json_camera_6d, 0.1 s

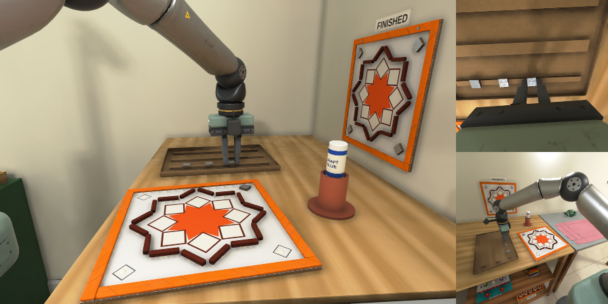R 9 20 693, 1 96 29, 98 -7 17, 18. Base. Camera 1024, -1 -96 -29
{"arm": {"position": [0.009, 0.020, 0.693], "rotation": [-0.181, -0.283, 0.942, 0.983, -0.066, 0.169], "gripper": 0.018}, "base": [0.000, 0.000, 0.000]}

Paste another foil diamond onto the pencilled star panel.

{"arm": {"position": [0.003, 0.008, 0.684], "rotation": [-0.194, -0.283, 0.939, 0.981, -0.070, 0.181], "gripper": 0.016}, "base": [0.000, 0.000, 0.000]}
